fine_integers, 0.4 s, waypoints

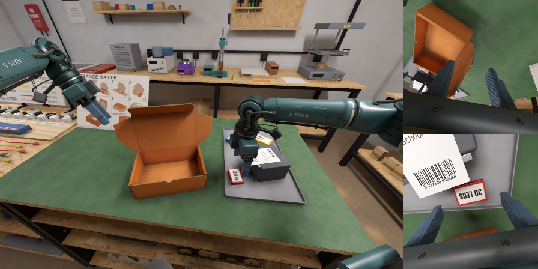R 445 -242 87, 0 0 -100, -98 19 0, 89. L 622 183 224, -8 -41 -91, 96 20 -17, 50. Base. Camera 115 -21 471, 79 -20 -58, -24 -97 0
44466,-24215,8681,19986,-24176,-12,8939,62165,18273,22414,17915,22741,-5592,5010,0,0,0

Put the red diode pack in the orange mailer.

44995,-24047,2047,20090,-24095,1,8939,62153,18281,22393,17915,22743,-5600,5010,1,-5,-2
